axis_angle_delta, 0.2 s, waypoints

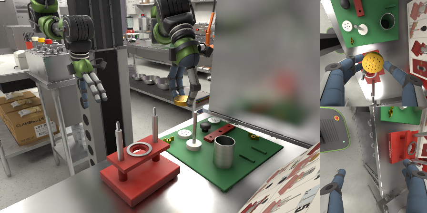R 225 -226 1037, 43 -1 -90, 90 -3 43, 126, tips 0 -75 146, 12 74 147, -12 74 147. L 526 -104 1099, 0 1 -100, 95 -33 0, 43, tips 0 30 145, 12 -30 147, -12 -31 146. Camera 897 -526 1307, -68 62 -39, 67 74 -1

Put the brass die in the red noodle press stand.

right index: 0.0 0.0 0.0; middle: 0.0 0.0 0.0
left position: -2.5 -6.2 1.8; rotation: -0.04 0.02 -1.00 12.2; gripper: 2.8; thumb: 0.0 -1.6 -0.5; index: 0.0 1.4 -0.3; middle: 0.0 1.4 -0.3
